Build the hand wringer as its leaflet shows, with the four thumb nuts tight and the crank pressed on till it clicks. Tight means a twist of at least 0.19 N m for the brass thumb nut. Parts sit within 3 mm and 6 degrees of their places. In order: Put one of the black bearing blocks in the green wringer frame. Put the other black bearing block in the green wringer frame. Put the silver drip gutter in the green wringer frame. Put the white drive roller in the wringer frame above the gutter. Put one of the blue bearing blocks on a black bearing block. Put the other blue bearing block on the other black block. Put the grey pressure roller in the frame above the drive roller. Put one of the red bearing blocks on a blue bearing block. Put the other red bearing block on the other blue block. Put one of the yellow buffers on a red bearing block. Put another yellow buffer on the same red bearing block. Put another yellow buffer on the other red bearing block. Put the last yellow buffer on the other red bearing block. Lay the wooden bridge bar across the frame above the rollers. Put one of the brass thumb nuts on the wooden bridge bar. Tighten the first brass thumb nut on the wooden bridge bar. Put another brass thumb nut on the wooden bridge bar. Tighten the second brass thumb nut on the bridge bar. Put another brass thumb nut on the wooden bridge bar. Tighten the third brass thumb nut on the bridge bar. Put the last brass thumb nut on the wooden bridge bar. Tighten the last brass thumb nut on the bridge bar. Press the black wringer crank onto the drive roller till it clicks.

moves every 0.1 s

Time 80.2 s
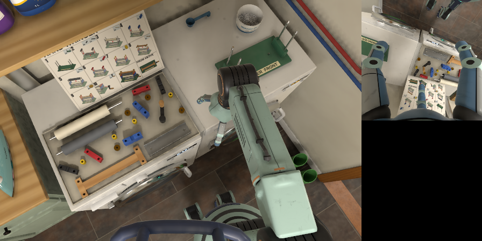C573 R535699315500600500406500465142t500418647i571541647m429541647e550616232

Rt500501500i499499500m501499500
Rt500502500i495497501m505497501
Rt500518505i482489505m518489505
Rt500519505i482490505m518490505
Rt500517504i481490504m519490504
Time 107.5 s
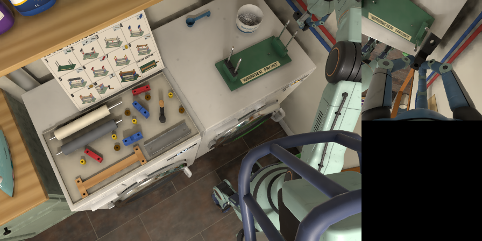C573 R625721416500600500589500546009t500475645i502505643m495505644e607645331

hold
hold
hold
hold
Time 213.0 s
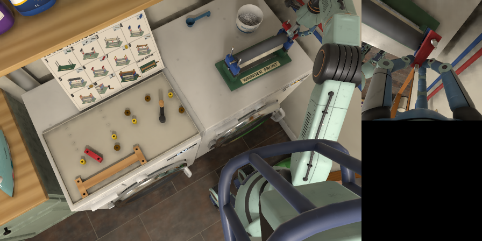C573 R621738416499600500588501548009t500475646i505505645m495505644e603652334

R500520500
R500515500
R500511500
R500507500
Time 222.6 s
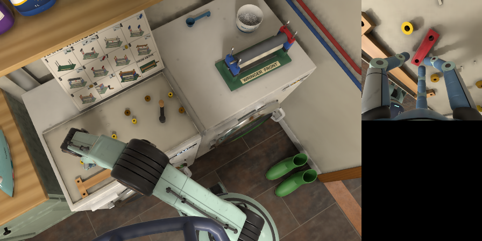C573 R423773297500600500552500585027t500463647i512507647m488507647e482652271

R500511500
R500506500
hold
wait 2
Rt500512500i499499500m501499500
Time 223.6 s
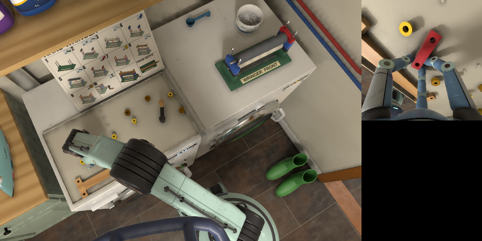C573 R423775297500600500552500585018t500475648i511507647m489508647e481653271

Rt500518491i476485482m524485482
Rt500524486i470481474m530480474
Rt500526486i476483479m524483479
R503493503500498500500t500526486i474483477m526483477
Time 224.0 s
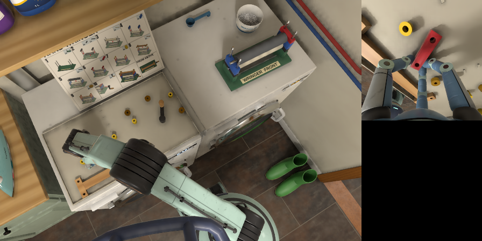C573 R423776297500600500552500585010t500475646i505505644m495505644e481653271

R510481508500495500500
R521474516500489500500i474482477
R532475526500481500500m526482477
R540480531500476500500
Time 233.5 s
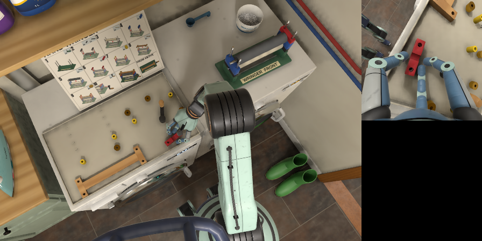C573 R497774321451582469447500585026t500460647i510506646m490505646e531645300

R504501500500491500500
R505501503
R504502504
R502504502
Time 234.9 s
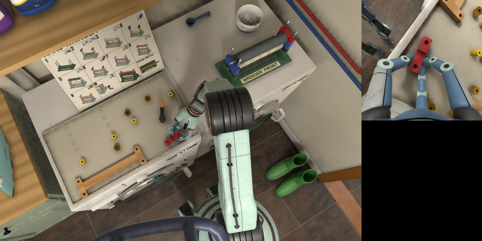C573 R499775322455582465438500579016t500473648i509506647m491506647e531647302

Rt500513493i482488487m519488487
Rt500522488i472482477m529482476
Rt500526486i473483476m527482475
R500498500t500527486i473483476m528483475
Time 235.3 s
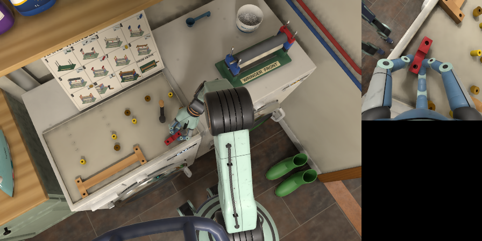C573 R499775322455582465439500579010t500474646i505504644m495504645e531647302

R500495500t500526487
R500491500500500499500i473483476
R500489499502500498500
R498488499505500494500
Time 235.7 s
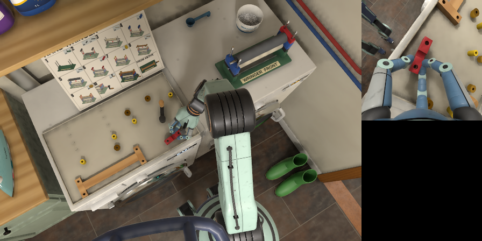C573 R499772322456583466439500579010t500475646i505504644m495504645e531644299

R494488499508501489500
R490489499510501486500
R490490499511502485500
R491490499511502485500
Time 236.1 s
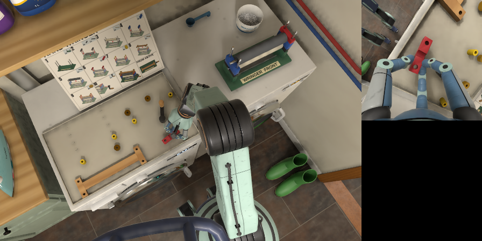C573 R497767322472594479440500580010t500475646i505504644m495504645e526636288

R491491499510501485500
R490491499510501485500
R489492499511502485500
R490493499511502484500
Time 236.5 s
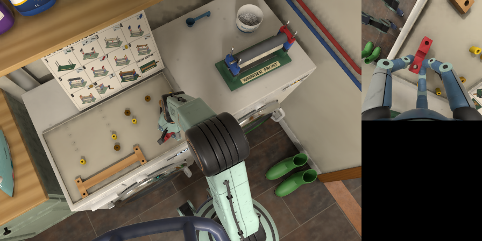C573 R493764322493600495442500581010t500475646i505504644m495504645e521631279

R490494499511502484500
R490494500511502485500
R490494500511502485500
R491495500510502484500
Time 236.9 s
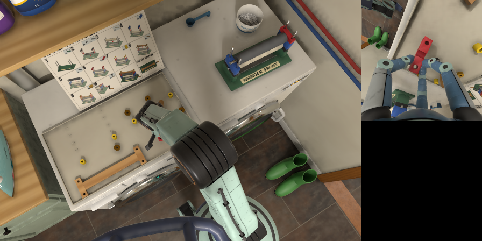C573 R489761322516598511444500583010t500475646i505504644m495504645e514631274

R491497500510502484500
R490498500511502484500
R490498500511502484500
R490499499510502485500
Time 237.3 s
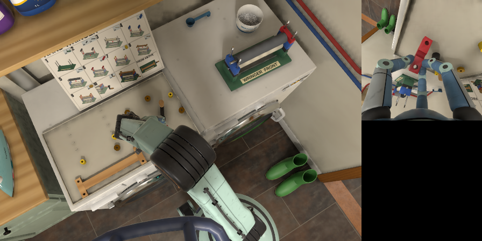C573 R486760322539589525446500584010t500475646i505504644m495504645e504636273

R490500500510501485500
R490501500510501484500
R491501500510502484500
R491502500510502484500
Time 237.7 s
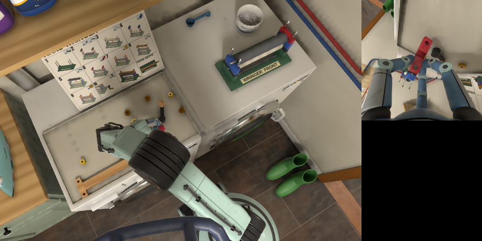C573 R482759323559573536448500585010t500475646i505504644m495504645e492645274

R491504500509502484500
R492504499507501487500
hold
R500500500
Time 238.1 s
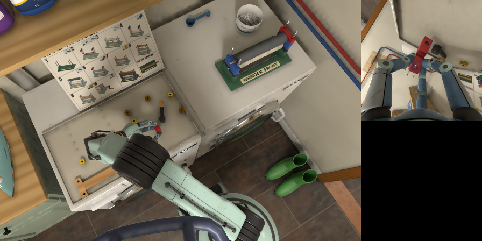C573 R479760323571558541449500586010t500475646i505504644m495504645e482654274

R501499500501500500500
hold
hold
hold
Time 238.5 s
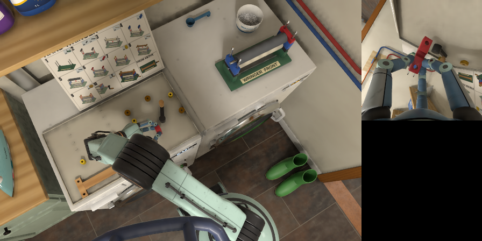C573 R479760323571557542449500586010t500475646i505504644m495504645e482654274

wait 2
R500505501498500500500
R501510501
R501510501499500501500
R500508500
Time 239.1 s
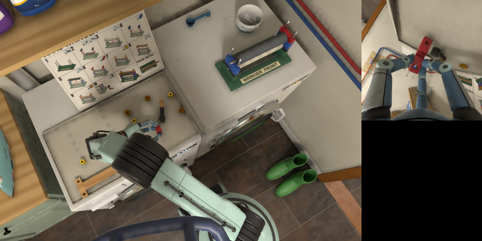C573 R480762323571558540450501586010t500475646i505504644m495504645e482656275

R500506500
R500505500
hold
hold
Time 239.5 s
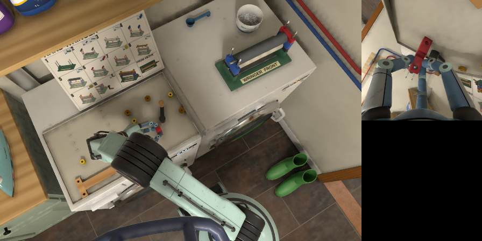C573 R480765323570559540449501586010t500475646i505504644m495504645e481657275

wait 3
R500501500t500487500i507502501m494502500
Rt500484500i510504502m490504502
Rt500484500
Rt500482499
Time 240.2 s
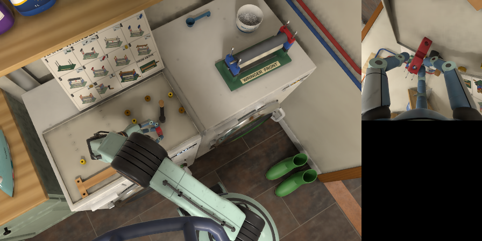C573 R480765323570559540449501586029t500460646i512507646m488507646e481657275

Rt500490500
Rt500497500
Rt500502501
hold
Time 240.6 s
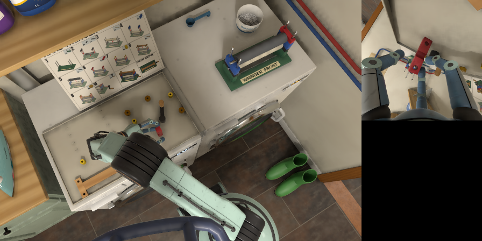C573 R480765323570559540449501586038t500452646i515508646m485508647e481657275

hold
R500498502500499499500
R500497503501498500500
R501497503498498506500
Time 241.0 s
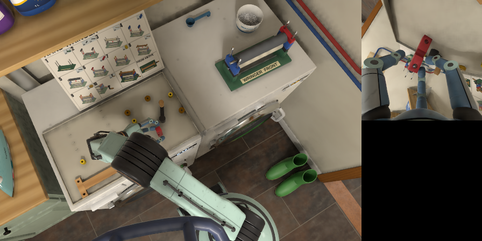C573 R480764324569559542448500585038t500453646i515508646m485508647e481656275

R502498502493499512500
R502498501490500515500
R502498501490500516500
R502498501490500516500
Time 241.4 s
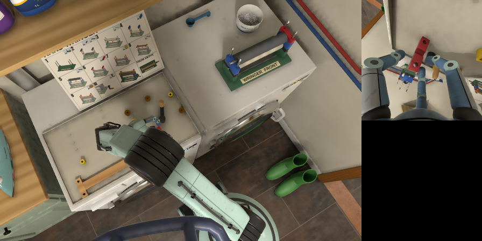C573 R480764324554578533447501585038t500453646i515508646m485508647e490647276

R502498501490500516500
R502498501490500516500
R502498502490500515500
R502498502490501515500
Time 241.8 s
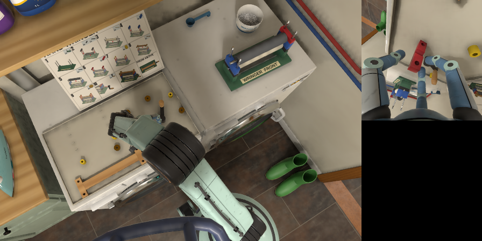C573 R480764324534592520447501585038t500453646i515508646m485508647e501640276

R502498501490501516500
R502499501491500516500
R503499502491500516500
R503500502490500516500
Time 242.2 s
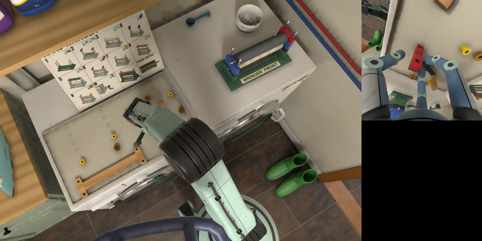C573 R481763324511599506448500585038t500453646i515508646m485508647e510635277

R502500501490500516500
R502500501490500516500
R502500502490500515500
R502500502490500516500
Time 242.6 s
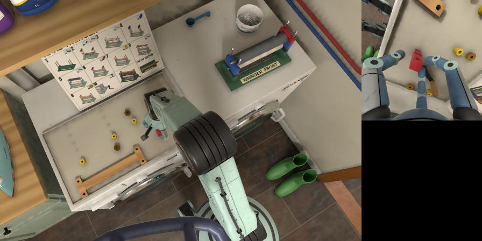C573 R481763325488599492448501585038t500453646i515508646m485508647e516634281

R502501501491500516500
R502501501491499516500
R502501501490499516500
R502501502490500516500
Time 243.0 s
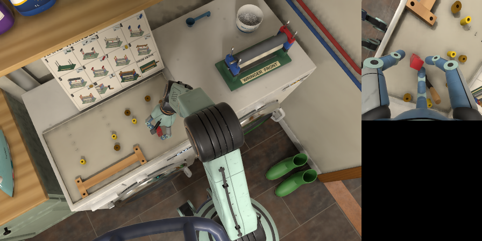C573 R481764325466591478447501585038t500453646i515508646m485508647e521637287

R502502502490500516500
R502502502491500516500
R502502501491500516500
R502502501490500516500
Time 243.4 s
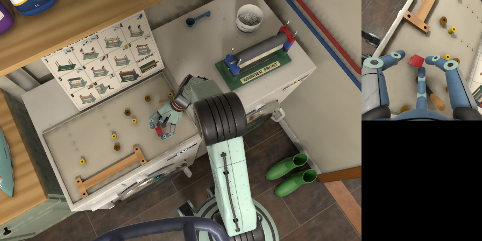C573 R481764325446577466447500585038t500453646i515508646m485508647e525643296

R502502502490500515500
R502503501490500516500
R501503501491500515500
R501502501495500509500
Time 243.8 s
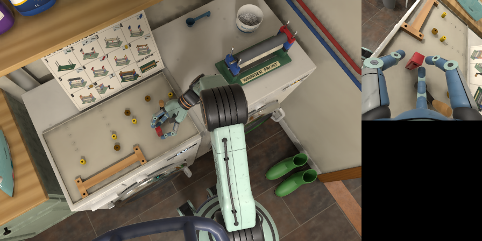C573 R482764325432560457447501585038t500453646i515508646m485508647e529653306

hold
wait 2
R500500500
hold
hold
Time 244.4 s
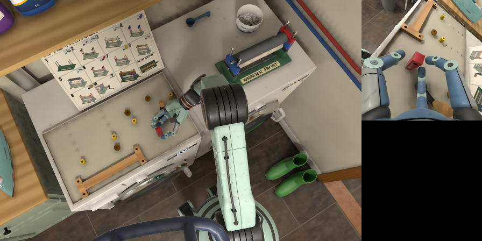C573 R482764325431557457447501585038t500453646i515508646m485508647e530654307

R502500498500501501500
R503500497
R503499498
hold
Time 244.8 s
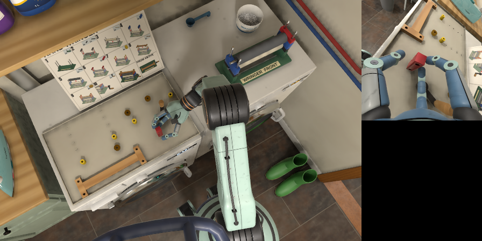C573 R483764324430557457448500585038t500453646i515508646m485508647e530653307

hold
hold
Rt500512500i496498500m504498500
hold
Rt500512500
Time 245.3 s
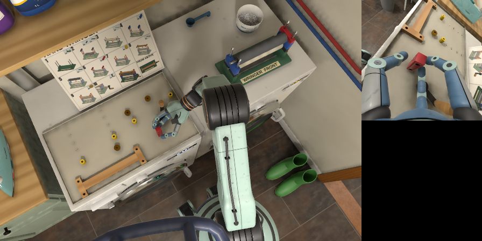C573 R483764324430557457448500585028t500462647i513507647m487507647e531653307

Rt500512500
Rt500512500
Rt500512500
Rt500504500m501499500
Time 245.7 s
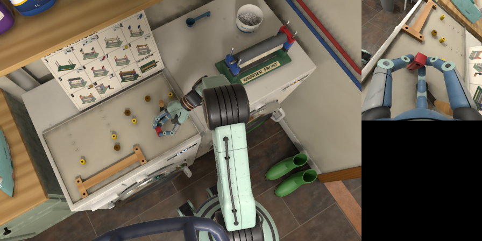C573 R483764324430557457448500585019t500474647i511507647m489507647e531653307

Rt500508496i487491492m513491492
Rt500517491i476484482m525484482
Rt500525486i471481475m530481474
R500499500t500526486i477484480m525484479
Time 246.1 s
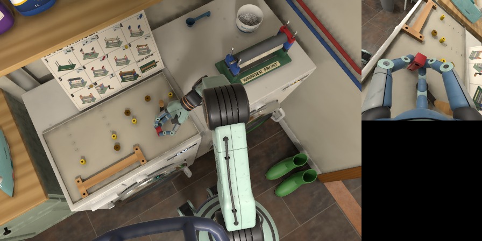C573 R483764324430557457448500585010t500475646i505505644m495505644e531653307

R500496500i475483478m526483477
R500493500501500499500
R500491499502500497500t500525487
R500491498504500494500
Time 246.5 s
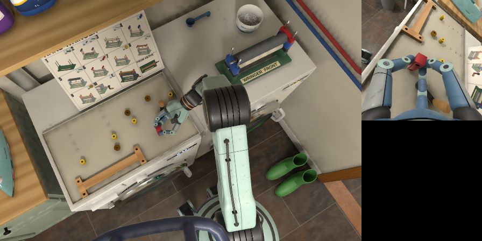C573 R483762324430558458448500585010t500475646i505505644m495505644e530651305

R499493497506500489500
R498496497508500485500
R497497498510500484500
R497498498510500484500
